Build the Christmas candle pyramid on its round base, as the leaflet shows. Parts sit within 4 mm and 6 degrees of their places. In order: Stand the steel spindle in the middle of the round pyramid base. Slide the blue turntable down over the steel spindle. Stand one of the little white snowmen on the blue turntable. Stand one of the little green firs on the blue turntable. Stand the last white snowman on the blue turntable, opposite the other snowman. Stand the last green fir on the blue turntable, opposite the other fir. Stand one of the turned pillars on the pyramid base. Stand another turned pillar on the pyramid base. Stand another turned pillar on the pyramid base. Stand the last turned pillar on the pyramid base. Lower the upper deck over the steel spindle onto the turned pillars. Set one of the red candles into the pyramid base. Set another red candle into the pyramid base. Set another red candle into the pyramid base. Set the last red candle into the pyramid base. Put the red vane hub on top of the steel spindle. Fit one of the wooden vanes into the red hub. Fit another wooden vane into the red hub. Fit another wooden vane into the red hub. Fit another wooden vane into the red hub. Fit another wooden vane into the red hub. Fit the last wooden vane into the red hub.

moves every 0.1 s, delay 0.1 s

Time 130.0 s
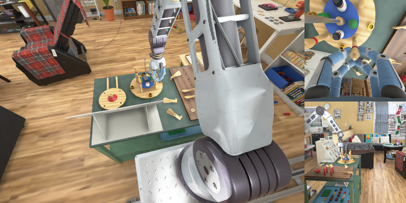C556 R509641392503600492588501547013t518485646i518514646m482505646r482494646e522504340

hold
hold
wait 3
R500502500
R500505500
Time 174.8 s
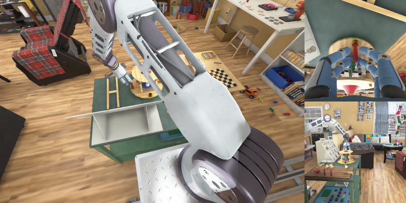C556 R460649394534593517453501589020t518482647i518518647m482519646r482481646e482524333

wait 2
R499499500
Rt500502500i500498500m500499500r500501500
Rt500506500i500495500m500496500r500504500
Ri500495500
Rt500506500i500495500m500496500r500504500
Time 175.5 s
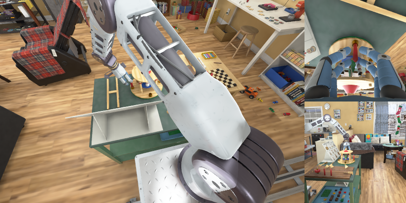C556 R460649394534593517454501589019t518483647i518517647m482518646r482482646e482524333

Rt500506500i500495500m500495500r500504500
Rt500506500i500495500r500504500
Rt500506500i500495500m500495500r500504500
Ri500495500m500495500r500504500
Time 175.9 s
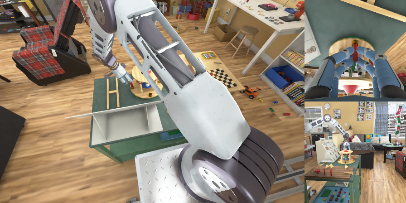C556 R460649394534593517454501589004t518491647i518511647m482513646r482487646e482524333

Ri500495500m500495500r500504500
R500502500t500502499i500498499m500499500r500501500
R501504500t500505498i500494497m500495498r500505498
R502506500
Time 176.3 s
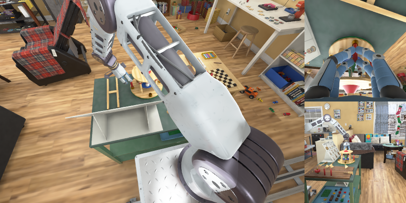C556 R460649395534593517454501589000t518494647i518508648m482509647r482489647e482524333

R502507500
R501508500t500504498m500496498
R500508500
R500508500
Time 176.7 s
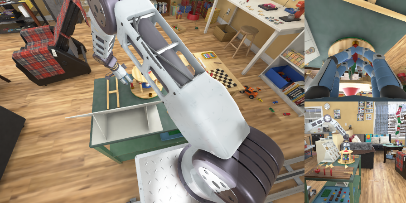C556 R460651395534593517454501589000t518495647i518508647m482509646r482490646e482525334

R500507500t500503498i500495497
hold
hold
Ri500496498
hold
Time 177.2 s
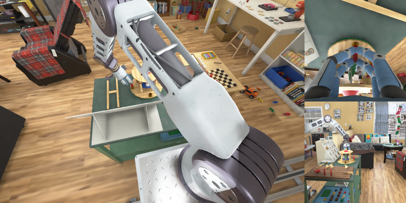C556 R460653395534592517454501589000t518495646i518508646m482509646r482490646e481527334

Rt500503499
R501502500t500499499i500499499m500499499r500501499
R500500500t500491500i500506500m500504500r500496500
R498496498t500487500i500511500m500508500r500493500
R495490496t500495501i500503501m500501501r500500501
R493483492500501500500t500497500i500503501m500502501r500499501
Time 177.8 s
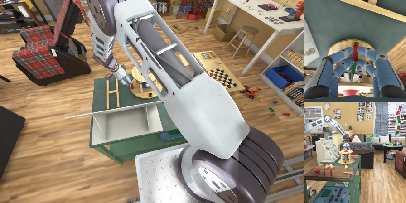C556 R460652394534593517454501589009t518487646i518512646m482513646r482487646e481526334

R493478488500503500500t500497500i500504500m500504500r500496500
R502470483500506500500t500492500i500508500m500508500r500492500
R513463480500509500500
R525458480500511500500r500495500
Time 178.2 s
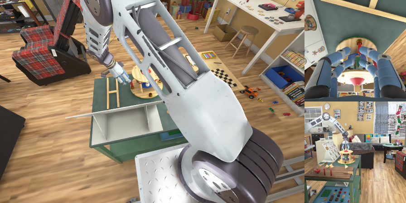C556 R459640388535593515459501591023t518480647i518519647m482519646r482481647e482518329

R534458483499512500500t500499500
R543465489499513500500
R550475496500513500500
R556486503500513500500
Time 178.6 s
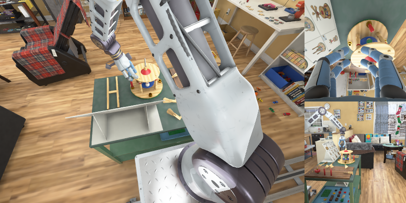C556 R475624381536593508477501597028t518478647i518522647m482522647r482478647e493502323

R560494508500513500500
R562500512499512499500
R563500512500512499500
R563500513500512499500
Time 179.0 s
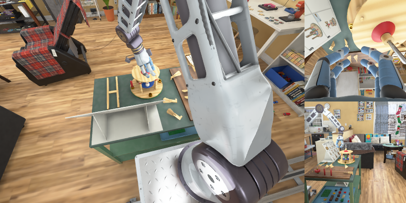C556 R502621385537593501495501600028t518478647i518522647m482522647r482478647e507495325

R563499512500512500500
R563500513500512500500
R563500513500512499500
R563501513500512499500
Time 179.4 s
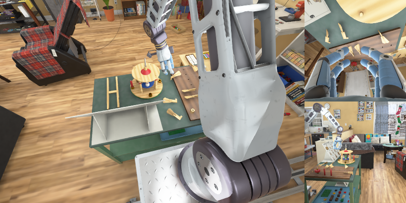C556 R526621389537593495512501599028t518478647i518522647m482522647r482478647e522494330

R563500512500512499500
R563499512500512499500
R563500513501512500500
R563500512501512500500
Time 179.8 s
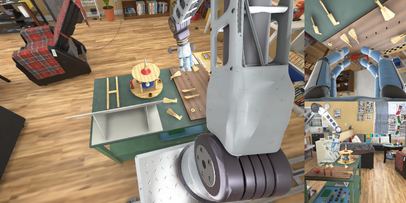C556 R554621395536593488530501595028t518478647i518522647m482522647r482478647e537496335

R563500512500512499500
R561502513500512499500
R559506515500512499500
R554514519501513499500
